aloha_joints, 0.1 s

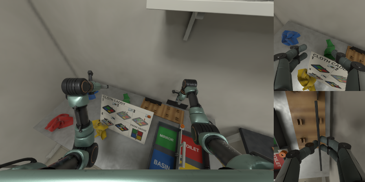R joints 32 15 67 12 -97 17, 585 -359 949, 4 -1 -100, 92 -39 4, 0, tips 0 -9 145, 12 8 146, -12 8 146. L joints 16 0 132 0 -104 90, 545 238 1192, 69 0 -72, 0 -100 0, 59, tips 0 39 146, 12 -38 147, -12 -38 147. Torso joints 861. Base. Head 0 49. Camera 133 -1 1620, 66 0 -75, 0 -100 0
[0.278, 0.007, 2.305, 0.007, -1.815, 1.574, 0.47, 0.000, 0.039, 0.146, 0.012, -0.038, 0.147, -0.012, -0.038, 0.147, 0.555, 0.254, 1.171, 0.209, -1.695, 0.299, 0.00, 0.000, -0.009, 0.145, 0.012, 0.008, 0.146, -0.012, 0.008, 0.146, 0.861, 0.000, 0.000, 0.000, 0.000, 0.849]

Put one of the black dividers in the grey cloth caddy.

[0.277, 0.009, 2.307, 0.008, -1.816, 1.575, 0.48, 0.000, 0.038, 0.146, 0.012, -0.038, 0.147, -0.012, -0.038, 0.147, 0.446, 0.248, 1.364, 0.220, -1.779, 0.346, 0.00, 0.000, 0.003, 0.139, 0.012, -0.002, 0.142, -0.012, -0.001, 0.142, 0.861, 0.000, 0.000, 0.000, 0.000, 0.849]
